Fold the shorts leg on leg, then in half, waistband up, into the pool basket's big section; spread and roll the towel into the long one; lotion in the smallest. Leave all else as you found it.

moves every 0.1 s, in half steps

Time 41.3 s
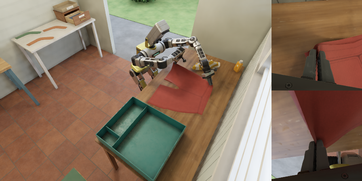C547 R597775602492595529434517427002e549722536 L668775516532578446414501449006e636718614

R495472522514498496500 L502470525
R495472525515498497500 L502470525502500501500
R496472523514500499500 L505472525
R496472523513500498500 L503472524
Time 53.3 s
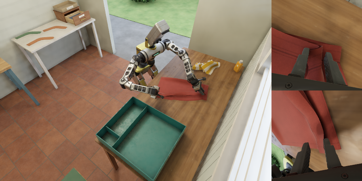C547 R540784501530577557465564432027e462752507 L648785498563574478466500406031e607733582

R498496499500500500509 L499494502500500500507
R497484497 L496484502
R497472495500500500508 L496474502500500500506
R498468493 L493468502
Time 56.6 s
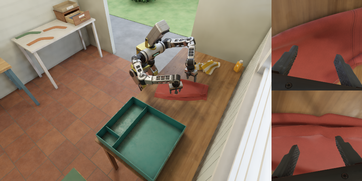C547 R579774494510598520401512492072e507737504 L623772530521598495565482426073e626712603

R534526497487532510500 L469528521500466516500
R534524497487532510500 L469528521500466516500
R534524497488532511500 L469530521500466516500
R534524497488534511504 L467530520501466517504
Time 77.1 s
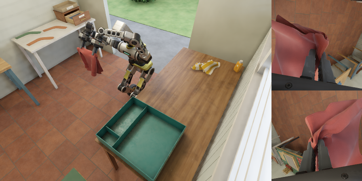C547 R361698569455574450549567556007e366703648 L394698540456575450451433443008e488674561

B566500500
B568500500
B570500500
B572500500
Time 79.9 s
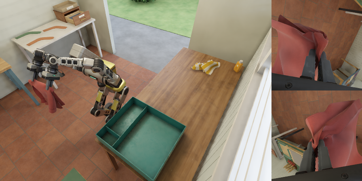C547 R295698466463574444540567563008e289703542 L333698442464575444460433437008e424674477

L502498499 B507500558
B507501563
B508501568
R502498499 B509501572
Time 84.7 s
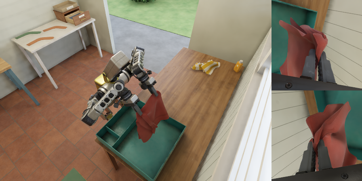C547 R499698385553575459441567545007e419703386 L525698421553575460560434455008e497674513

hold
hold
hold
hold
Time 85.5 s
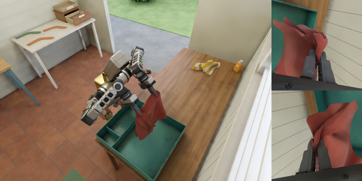C547 R498698386553574459441567545007e419703386 L525698421554575460560433455008e497674513

hold
hold
hold
hold
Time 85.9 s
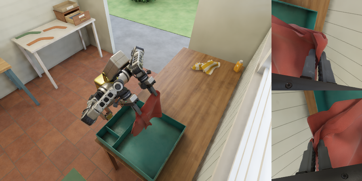C547 R498698386553574459441567545007e419703386 L525698421554575460560433455008e497674513

hold
hold
hold
hold
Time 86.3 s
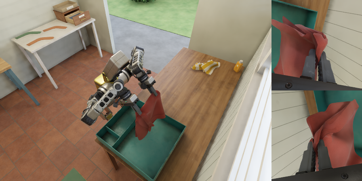C547 R498698386553574459441567545007e419703386 L525698421554575460560433455008e497674513

hold
hold
hold
hold
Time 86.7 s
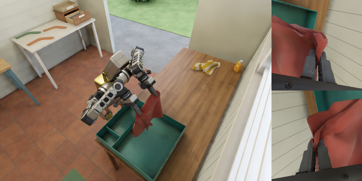C547 R498698386553574459441567545007e419703386 L525698421554575460560433455008e497674513

hold
hold
hold
hold
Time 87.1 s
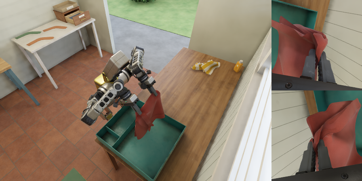C547 R498698386553574459441567545007e419703386 L525698421554575460560433455008e497674513

hold
hold
hold
hold
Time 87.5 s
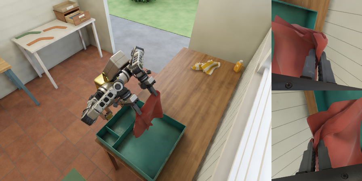C547 R498698386553574459441567545007e419703386 L525698421554575460560433455008e497674513

hold
hold
hold
hold
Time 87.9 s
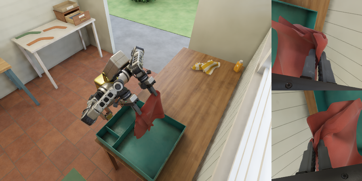C547 R498698386553574459441567545007e419703386 L525698421554575460560433455008e497674513

hold
hold
hold
hold
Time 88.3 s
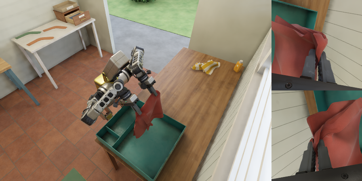C547 R498698386553574459441567545007e419703386 L525698421554575460560433455008e497674513

hold
hold
hold
hold
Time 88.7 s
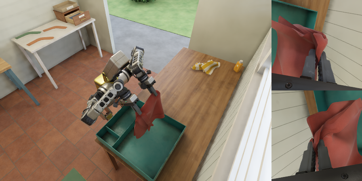C547 R498698386553574459441567545007e419703386 L525698421554575460560433455008e497674513

hold
hold
hold
hold
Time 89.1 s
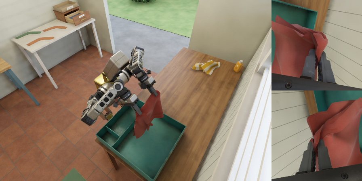C547 R498698386553574459441567545007e419703386 L525698421554575460560433455008e497674513

hold
hold
R516506485498500497500 L515506484498500497500
R533514467496500495500 L533514467496500495500
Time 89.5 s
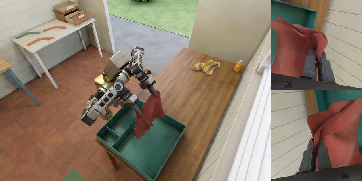C547 R499698385553574459441568545007e419704386 L526698420554574460559432456008e497675512

R541520459496500495500 L543520457496500495500
R543518460495500494500 L543516460495500494500
R539516463495498494500 L539516463495500494500
R539518463495498494500 L540516460494500495500
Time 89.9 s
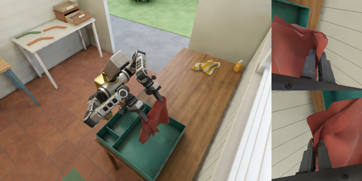C547 R508702376556571457444571543007e422707384 L535702411557571458556429457008e500679505

R540518460495500494500 L540518460494500495500
R541518461495500494500 L541518461494502492500
R539524465495500494500 L539524465495502494500
R539532468496500495500 L539532468496500495500
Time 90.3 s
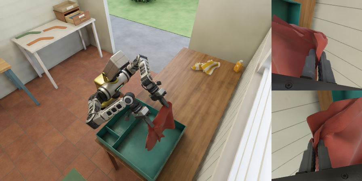C547 R517707368559567455447574541007e426711383 L544707403559567455553426459008e503685498

R538536471496500495500 L538534471496498495500
R539536473496500495500 L538536471496500495500e523534475
R538536471496500495500 L538536471495500496500e525536476
R538538471496498495500 L541536471495500496500e523538475
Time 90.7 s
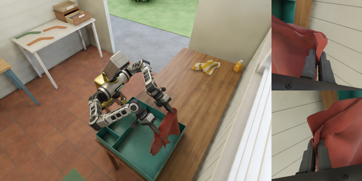C547 R526715361561564454449577539007e429715383 L552715396561564454551423461008e507692492

R538536471496498495500 L538534471496500495500e519540473
R535536473 L535536473e515538474
R522536483 L524536482
R510534493 L510534493
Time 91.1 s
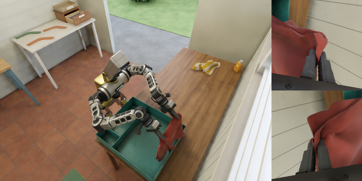C547 R533723356562563453450578538007e433719382 L559723391562563453550422462008e511700487

R502532496 L503532498
R502532499 L503532500
R502534499 L503534498e518516501
R500532500500500503500 L500534500501500502500e517516500
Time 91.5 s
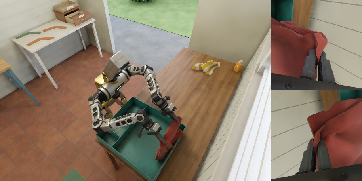C547 R533730356563562453450578538007e432723381 L560730391562562453549422462008e513701487

R492530506501500504500 L492530506501500504500
R481524514504500505500 L481524514502500506500
R473524518505500506500e480500493 L474522519505498506500
R474524519505500506500 L474522519505498506500
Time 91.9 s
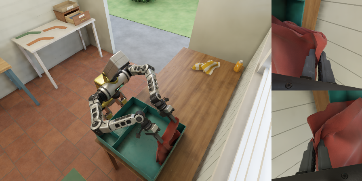C547 R531736357561565454448576539007e429725380 L557736392560565454552424461008e515701490

R474524519505500506500 L477524520505500506500
R474524519505500506500 L477524520505500506500
R476524518505500506500 L476524518505500506500
R478524517506500508500 L476524518505500506500
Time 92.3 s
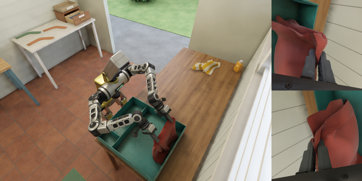C547 R525742362557570457444572542007e425726378 L551742397557570457556429458008e516698493

R478526517506500508500 L476524518506500508500
R478526517506500508500 L478524517506500508500
R478526517506500508500 L478526517506500508500
R479522516505500506500 L478524517506500508500
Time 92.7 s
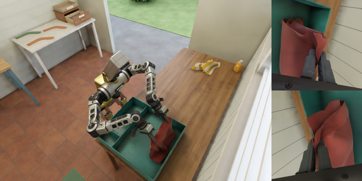C547 R520747365553574460441567545007e423727377 L547746400554574460559433455008e517697494

R486514511 L486514511
hold
R500500500500500503500
hold
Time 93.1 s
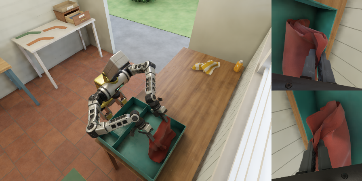C547 R518749367551576461439565546007e422728377 L545749402552576461561435454008e517697495

hold
hold
hold
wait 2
R497502502 L497502502
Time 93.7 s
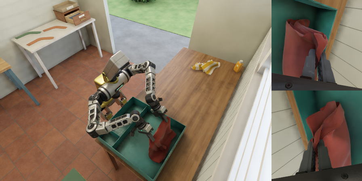C547 R518749367551577461439564546007e422728377 L545749402551576461561436453008e517697495

R494506505501500502500 L494506505501498502500
R492508506 L492506506502498503500
R490508507502500503500 L492506506
R490508507 L492508506500500503500
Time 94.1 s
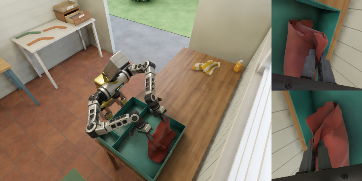C547 R516751368550578462438563547007e421728377 L543751403551578462562437453008e517697495

R492506506501500502500 L493506508500500503500
R491506504501500502500 L492506506502500503500
R491506504502500503500 L492506506
R492508506 L492508506501500502500
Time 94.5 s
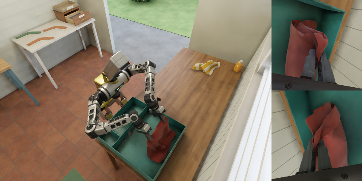C547 R515752369549579463437562548007e420729377 L541752404549579463563438452008e518697496

R493508508501498502500 L493506508501500502500
R492506506501498502500 L492506506
R492506506501500502500 L492506506501500502500
R492506506 L492508506502500503500
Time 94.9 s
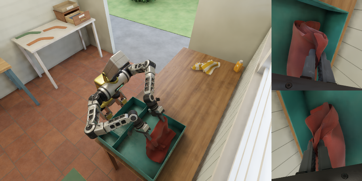C547 R513754371548580464436560548007e419729376 L540754406548580464563440452007e518696497

R492506506502500503500 L492506506
R491506504 L492508506
R492506506 L492506506501500502500
R492508506501500502500 L492508506502500503500
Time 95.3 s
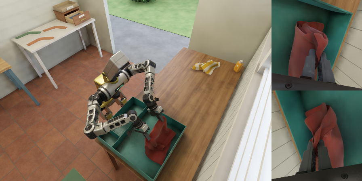C547 R511755372547581464436559549007e418730376 L538755407547581464564441451007e518696497

R492508506502500503500 L492506506
R492508506 L492508506501500502500
R492506506501500502500 L492506506501500502500
R492506506501500502500 L492506506502498503500
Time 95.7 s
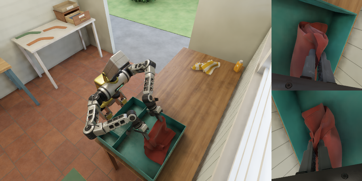C547 R510757373546582465435557549007e417730376 L536757408546582465565443450007e518696497

R492506506502500503500 L492506506
R492506506 L492508506500500503500
R492508506501500502500 L493508508500500503500
R492508506501500502500 L493506508502500503500
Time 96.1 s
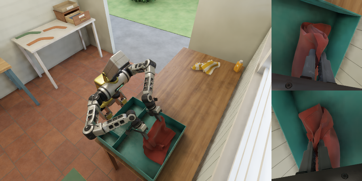C547 R508758375545583466434556550007e416731376 L535758410545583466566444450007e519696498

R491506504 L492506506
R492506506502500503500 L492506506501500502500
R492508506 L492506506501500502500
R492508506 L492508506502500503500
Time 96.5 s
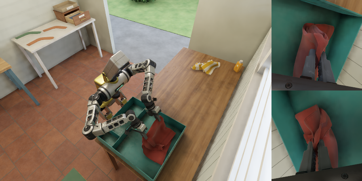C547 R506760376543584467433554551007e415731376 L533760411543584467567446449007e519696498

R492506506501500502500e493492500 L492508506
R492506506502500503500e496492501 L492506506
R492506506 L492506506501500502500
R492508506502500503500 L492508506502500503500
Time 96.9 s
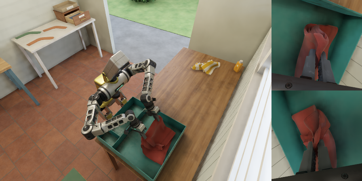C547 R504762377542585468432553551007e414731376 L531762412542585468568447449007e519695498

R494508505502500503500 L492510506504500505500
R494508505502500503500 L494510505
R494510505502500503500 L494508505502500503500
R494510505502500503500 L494508505502500503500
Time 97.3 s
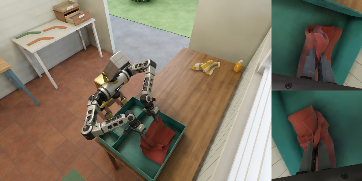C547 R503764378540586470431550552007e413731375 L530764413540587470569450448007e519696498

R492510506502500503500 L494508505501500504500
R492510506502500503500 L492508506501500504500
R494508505502500503500 L492508506502500503500
R494508505504500505500 L494510505504500505500
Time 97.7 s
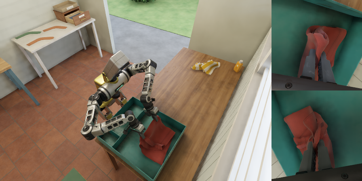C547 R502766379538588471430548553007e413732375 L528766414538588471570452447007e520697498

R494510505 L494510505
R494510505502500503500 L494508505502498503500
R492508506502500503500 L492508506502500503500
R494508505502500503500 L492510506502500503500
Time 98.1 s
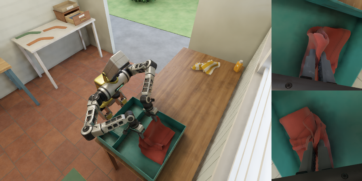C547 R500768381536589473429545554007e413732375 L527768415536589473571455446007e520697498

R494508505502500503500 L494510505502500503500
R492510503502500503500 L494508505504500505500
R492510503502500503500 L494508505
R494508505504500505500 L494508505502500503500
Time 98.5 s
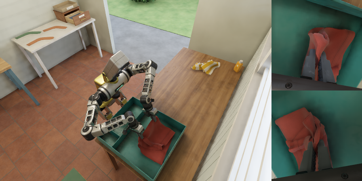C547 R499770381534591475428542555007e412733375 L525770416534591474572458445007e521698498

R492508506 L494510505502500503500
R492510506502500503500 L494508505502500503500
R492510506502500503500 L492508506502500503500
R494508505504500505500 L492508506504500505500
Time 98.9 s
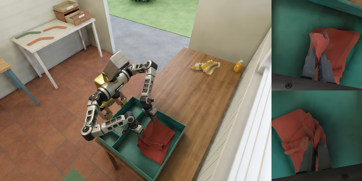C547 R497772383532592476427540556007e412733375 L524772418531592476573460445007e521699498

R494508505 L495510506
R494510505502500503500 L495510506502500503500
R494510505502500503500 L492510506502500503500
R494508505502500503500 L494508505504500505500
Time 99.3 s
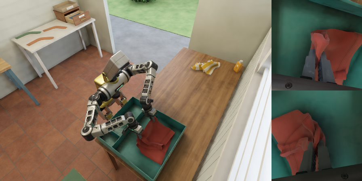C547 R496774384530593478426537556007e412734375 L522774419529593478574463444007e522699498

R494508505502500503500 L494508505
R494508505504500505500 L494508505502500503500
R492508506504500505500 L492510506504500505500
R492510506504500505500 L492510506505498506500
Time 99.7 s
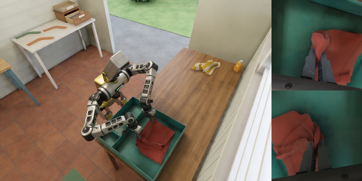C547 R494775385527594480425533557007e412735375 L521776420526594480575467443007e523700497

R492510506504500505500 L494508505505500506500
R494510505505500506500 L494510505504500505500
R494510505505500506500 L495510506505500506500
R494510505505500506500 L492510506505500506500
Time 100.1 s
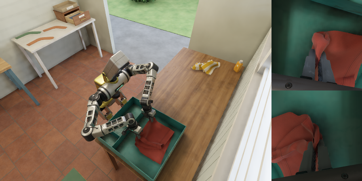C547 R493778386523596483424528558007e412735375 L520778421522596483577472442007e523702497

R494510505505500506500 L494508505505500506500
R492510506505500506500 L492510506505500506500
R492510506505500506500 L492510506505500506500
R494508505505500506500 L494510505505500506500
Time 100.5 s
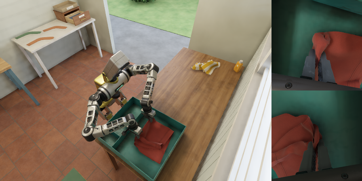C547 R492780387519597486423523559007e412736375 L518780422518597486578477441007e524704496

R494508505505500506500 L494508505505500506500
R492510506505500506500 L494510505505500506500
R492510506505500506500 L492510506505500506500
R494510505505500506500 L492510506505500506500
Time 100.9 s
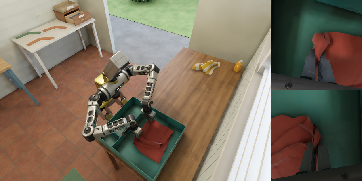C547 R490782388514599490422517560007e413736375 L517782423514599490579483441007e525706496

R494510505505500506500 L494508505505500506500
R494508505504500505500 L495508504504500505500
L497504502
hold
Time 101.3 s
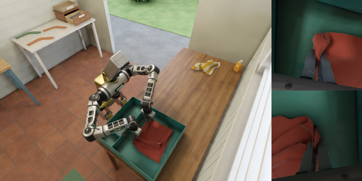C547 R489783389512599492421514560007e413737375 L516783424511599492579486440007e526707495

hold
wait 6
R495502504500498503510 L495502506501500502509
R489502508501498504527 L490502510502500503526
R487500510504500505500 L487500510504500505500
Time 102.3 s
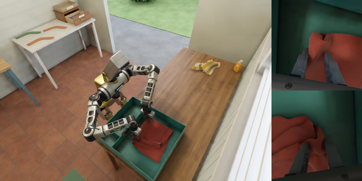C547 R488784390510599492421513559034e413737375 L515784425510599492579487440033e526707496

R488500507504500505516 L487500510504500505516
R488500507502500503500 L487500510
R487498510502500503500 L487498510502500503500
R490486507 L490486507
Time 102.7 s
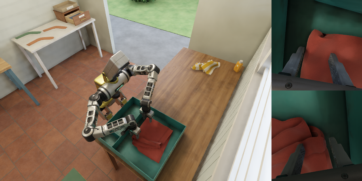C547 R485783392507600494420509560050e412737375 L512783427507600494579491440049e526706496

R495474504 L495476504
R495468504 L497468502
R497468502500500500503 L497466502500500500503
R500456500 L500454500499500498500
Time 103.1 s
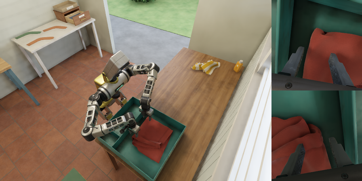C547 R484777392507600495420509560053e412735375 L511777428507600495579491440052e526704498

R504442499499500498500e505470504 L503442498496500498500
R505434496496500495500 L505436496498500497500
R505434496 L505434496498500497503
R505436496498500497500 L502436496498500497500
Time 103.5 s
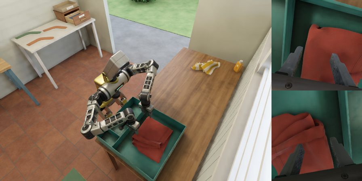C547 R485765392509599493421512560053e413729376 L512766427509599493579489440055e524699500

R504436495498500497506 L506436498498500497503
R496442485496500495500e495468506 L513442508496500495500
R490450477495500496504e482468506 L523450518496500495504
R487454472496500495500e479476506 L527454522496500495500
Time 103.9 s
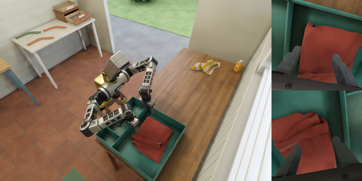C547 R484751389512599490421516559063e412722377 L515751429512599490579484440062e522694505

R487456470496500495504e481482504 L527456522496500495504
R487456467496500495500e481482504 L526454521496500495500
R488458471496500495500e482478506 L523458520498500494500
R492474483e489482506 L515474514
